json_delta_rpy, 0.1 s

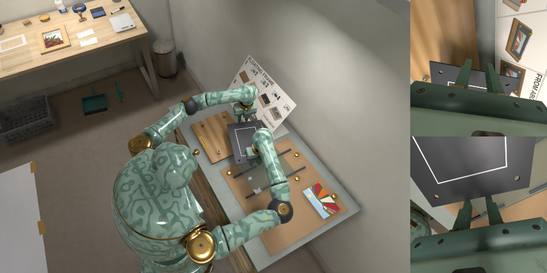R 524 -44 114, -2 -2 -100, 91 -42 -1, 28. L 632 192 122, 1 3 -100, 91 -42 0, 28. Base. Camera 41 -386 1201, 28 47 -84, 84 -55 -2

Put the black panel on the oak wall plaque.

{"base": {"forward": -0.3, "left": -0.4, "turn_left": 0.4}}
